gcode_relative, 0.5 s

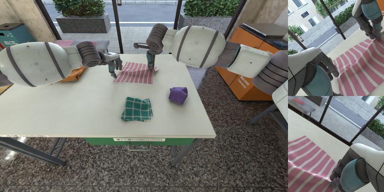R 881 -43 855, 0 1 -100, 100 -5 0, 0, tips 20 48 154, 30 61 154, 7 62 155. L 844 175 844, 22 -5 -97, -94 25 -22, 49, tips 21 -19 154, 30 -88 155, 5 -88 154. Base. Head 0 48. Camera 245 0 1270, 67 0 -74, 0 -100 0

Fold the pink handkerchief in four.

T1 G91 G1 X-1.3 Y0.2 Z-5.8 A0.0 B0.0 C0.0 S0.3
T2 G91 G1 X28.2 Y-17.4 Z3.8 A1.7 B5.5 C-3.4 S40.3
T2 M100 (thumb) 0.1 -3.0 -0.1
